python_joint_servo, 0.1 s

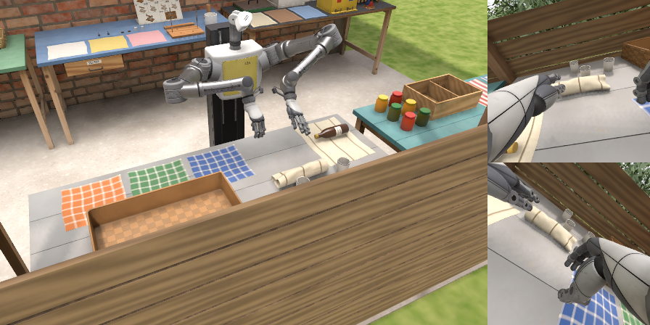R joints 88 59 -67 115 -114 84 -104, 577 -112 143, 1 0 -100, 100 0 1, 49, tips 13 18 134, 25 84 135, 6 84 135, -11 84 131. L joints 114 53 -105 115 -122 52 -57, 609 45 134, 17 -37 -91, -97 -21 -9, 40, tips 30 -105 101, 29 -155 105, 5 -166 110, -19 -156 105. Torso joints 564. Base. Camera 1964 -826 1188, -71 33 -62, 42 91 0
right.servo_j([1.528, 1.022, -1.168, 1.999, -1.992, 1.463, -1.820])
right.gripper.move(0.049)
right.move_thumb(0.013, 0.018, 0.134)
right.move_index(0.025, 0.084, 0.135)
right.move_middle(0.006, 0.084, 0.135)
right.move_ring(-0.011, 0.084, 0.131)
left.servo_j([1.994, 0.933, -1.834, 2.012, -2.137, 0.913, -0.987])
left.gripper.move(0.040)
left.move_thumb(0.030, -0.105, 0.101)
left.move_index(0.029, -0.155, 0.105)
left.move_middle(0.005, -0.166, 0.110)
left.move_ring(-0.019, -0.156, 0.105)
torso.move(0.564)
base.move(0.000, 0.000, 0.000)

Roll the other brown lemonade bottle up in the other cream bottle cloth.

right.servo_j([1.532, 1.026, -1.164, 2.062, -1.987, 1.493, -1.766])
right.move_thumb(0.014, 0.018, 0.134)
right.move_middle(0.006, 0.083, 0.135)
left.servo_j([2.062, 0.977, -1.883, 2.067, -2.020, 0.924, -1.165])
left.move_thumb(0.031, -0.105, 0.101)
